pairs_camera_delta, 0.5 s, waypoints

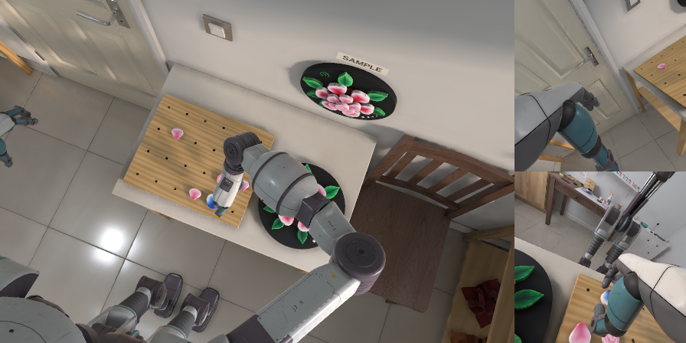R -89 88 1362, 0 23 97, -56 81 -19, 23, tips 24 28 133, 25 88 135, 9 55 93. L -706 -92 1227, -1 22 98, -36 91 -21, 119, tips 22 14 152, 30 -130 154, 6 -130 154. Base. Camera 1412, 0 -23 -97

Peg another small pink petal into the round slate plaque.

R: position x=-119 y=-15 z=+17 rotation rx=+0.7 ry=-3.1 rz=-12.0 grip=+1 thumb thumb_x=+0 thumb_y=+0 thumb_z=+0 index index_x=+0 index_y=+1 index_z=+1 middle middle_x=+0 middle_y=+0 middle_z=+0 | L: position x=+0 y=+0 z=+0 rotation rx=+0.1 ry=+0.1 rz=+0.0 | base forward=+0 left=+0 turn_left=+0.0
